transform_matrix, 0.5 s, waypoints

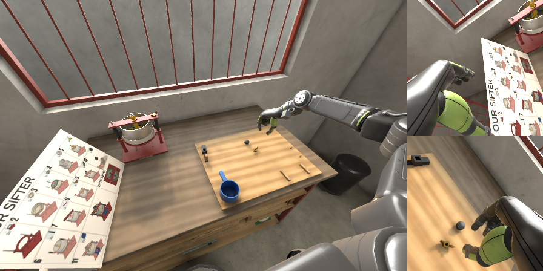R 532 -492 169, -2 1 -100, 92 40 -1, 15, tips 15 26 125, 15 68 125, 6 44 74, -9 40 66, -21 39 59. L 375 343 415, 1 0 -100, -98 -17 -1, 96, tips 15 12 123, 21 -106 124, 4 -106 125, -13 -107 122, -28 -104 102. Base. Head -19 42. Camera 101 -28 639, 70 -24 -67, -33 -94 0
right matrix: -0.400 0.917 -0.015 0.532 0.917 0.400 0.010 -0.492 0.016 -0.010 -1.000 0.169; gripper: 0.015; thumb: 0.015 0.026 0.125; index: 0.015 0.068 0.125; middle: 0.006 0.044 0.074; ring: -0.009 0.040 0.066; little: -0.021 0.039 0.059
left matrix: 0.175 -0.985 0.012 0.375 -0.985 -0.175 -0.002 0.343 0.004 -0.011 -1.000 0.415; gripper: 0.096; thumb: 0.015 0.012 0.123; index: 0.021 -0.106 0.124; middle: 0.004 -0.106 0.125; ring: -0.013 -0.107 0.122; little: -0.028 -0.104 0.102
base: 0.000 0.000 0.000
head: -0.335 0.732

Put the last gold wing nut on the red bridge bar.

right matrix: -0.408 0.913 -0.007 0.534 0.913 0.408 0.018 -0.489 0.019 0.000 -1.000 0.053; gripper: 0.014; index: 0.014 0.068 0.125; ring: -0.010 0.041 0.066
left matrix: 0.175 -0.985 0.011 0.375 -0.985 -0.175 -0.002 0.343 0.004 -0.011 -1.000 0.415
base: 0.000 0.000 -0.001
